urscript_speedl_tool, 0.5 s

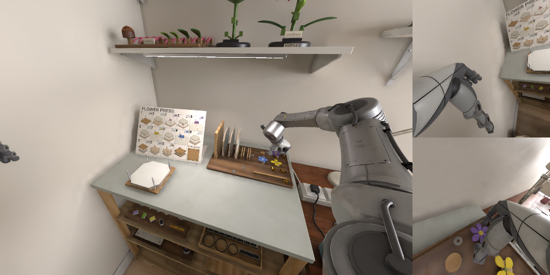R 422 533 716, -4 98 21, 98 0 21, 31, tips 14 17 125, 16 83 125, 6 47 74, -11 44 66. L -513 252 264, 0 100 0, 45 0 -89, 104, tips 9 10 133, 25 -112 135, 6 -113 135, -11 -113 131. Base. Head -27 30. Camera 557, 0 51 86, 100 0 0

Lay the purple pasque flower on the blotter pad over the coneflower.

speedl(in_tool([0.011, 0.001, -0.053, 0.00, 0.00, 0.00]), a=5) # right
rq_move(214) # right
set_thumb([0.000, 0.000, 0.000]) # right
set_index([0.000, 0.000, 0.000]) # right
set_middle([0.000, 0.001, -0.006]) # right
set_ring([0.000, 0.002, -0.006]) # right
speedl(in_tool([0.000, 0.000, 0.000, 0.00, 0.00, 0.00]), a=5) # left
rq_move(0) # left
set_thumb([0.000, 0.000, 0.000]) # left
set_index([0.000, 0.000, 0.000]) # left
set_middle([0.000, 0.000, 0.000]) # left
set_ring([0.000, 0.000, 0.000]) # left
set_base([0.000, 0.000, 0.000])
set_head([0.00, 0.00])
